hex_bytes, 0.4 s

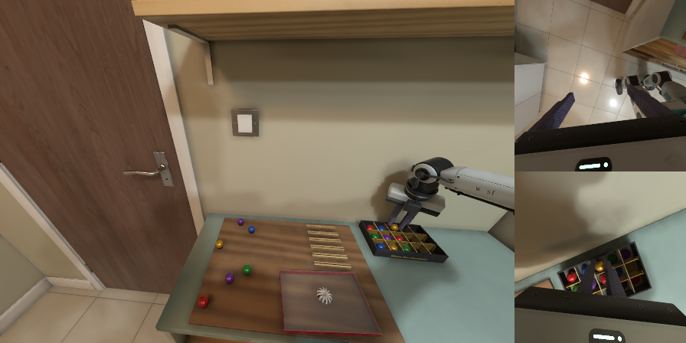R 506 477 448, 14 97 19, 80 0 -60, 21. L -445 334 -47, 0 100 0, 93 0 36, 128. Base. Head -21 30. Camera 530, 0 50 87, 100 0 0

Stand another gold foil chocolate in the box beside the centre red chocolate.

7ED807827800800800B72800800800800800800000800800800800800
